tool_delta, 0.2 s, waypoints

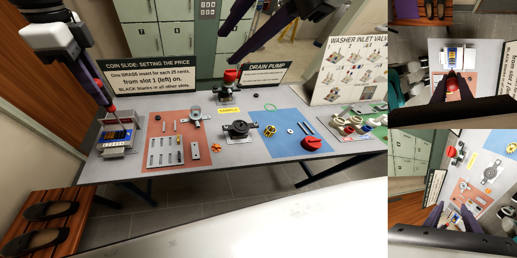R 77 103 309, -42 80 42, 33 57 -75, 54. L -251 223 291, 0 100 0, -27 0 96, 29. Base. Head -13 52. Camera 452, 0 78 62, 100 0 0

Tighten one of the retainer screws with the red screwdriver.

R500500500500500499500 L499500509498499501471 B501500500 E497497
